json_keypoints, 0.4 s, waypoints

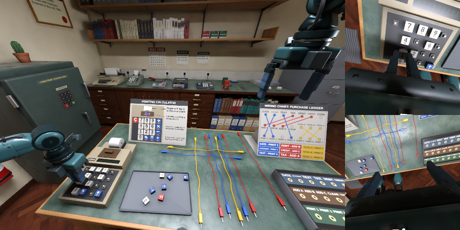R 463 -295 1197, 0 0 -100, 0 -100 0, 110. L 350 384 885, 1 0 -100, -4 -100 0, 19. Base. Camera 119 6 1318, 86 6 -51, 7 -100 0
{"right": {"points": [462.6, -295.3, 1317.3, 462.7, -230.2, 1197.3, 462.6, -360.2, 1197.2]}, "left": {"points": [349.7, 384.4, 1004.5, 349.7, 364.8, 884.6, 351.1, 403.7, 884.5]}, "base": [0.0, 0.0, 0.000]}

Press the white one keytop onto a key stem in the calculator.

{"right": {"points": [462.4, -295.3, 1317.0, 462.6, -230.1, 1197.1, 462.4, -360.1, 1197.0]}, "left": {"points": [349.6, 383.9, 994.2, 349.9, 367.4, 874.2, 351.0, 400.4, 874.2]}}
